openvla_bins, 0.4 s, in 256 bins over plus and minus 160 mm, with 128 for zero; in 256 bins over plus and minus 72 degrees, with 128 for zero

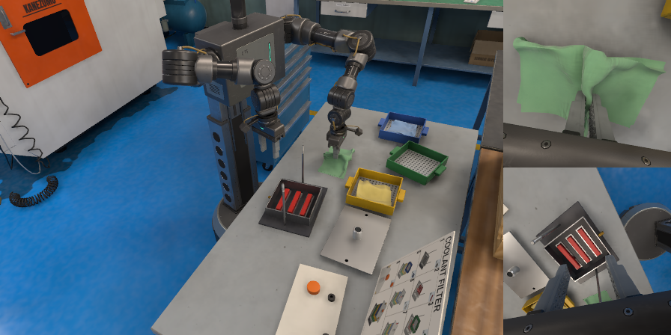R 62 -57 1227, 10 76 64, -68 -42 60, 50. L 375 -56 1576, 9 76 64, -49 59 -64, 8. Base. Camera 1041, -9 -76 -64

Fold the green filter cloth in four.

128 128 128 128 128 128 116 127 121 122 128 128 128 15 128 128 128
